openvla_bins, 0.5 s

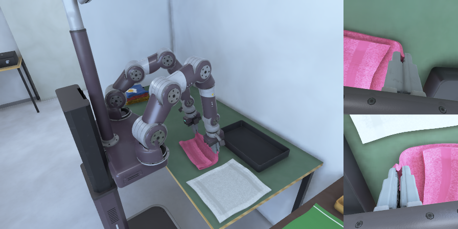R 233 187 1146, 22 77 60, -85 46 -27, 8. L 146 99 1326, 27 80 54, 84 -47 27, 4. Base. Camera 1629, -7 -85 -52

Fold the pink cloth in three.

106 134 118 137 133 118 14 111 132 120 133 138 111 0 128 128 128
